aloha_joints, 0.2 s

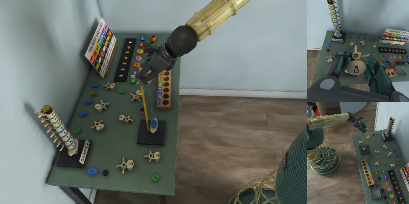R joints 153 26 38 114 -83 -44 73, 766 -97 442, 64 2 -77, 4 -100 1, 49. Torso joints 567. Base. Camera 445 492 1063, 29 -57 -77, -92 -38 -7
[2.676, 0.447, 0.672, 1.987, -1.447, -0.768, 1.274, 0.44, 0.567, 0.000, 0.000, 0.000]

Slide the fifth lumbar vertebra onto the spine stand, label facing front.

[2.674, 0.446, 0.668, 1.989, -1.453, -0.763, 1.281, 0.35, 0.567, 0.000, 0.000, 0.000]
